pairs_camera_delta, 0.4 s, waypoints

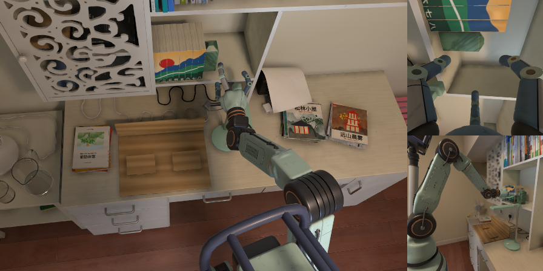R 82 -205 1226, -14 -86 49, 55 -47 -69, 100, tips 0 -58 146, 50 29 147, -50 29 146. Base. Camera 1457, 8 -43 -90

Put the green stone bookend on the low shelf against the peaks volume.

position x=+19 y=+48 z=-56 rotation rx=-0.1 ry=+0.1 rz=+0.1 grip=+1 thumb thumb_x=+0 thumb_y=+0 thumb_z=+0 index index_x=+0 index_y=+0 index_z=+0 middle middle_x=+0 middle_y=+0 middle_z=+0 | base forward=+0 left=+0 turn_left=+0.0
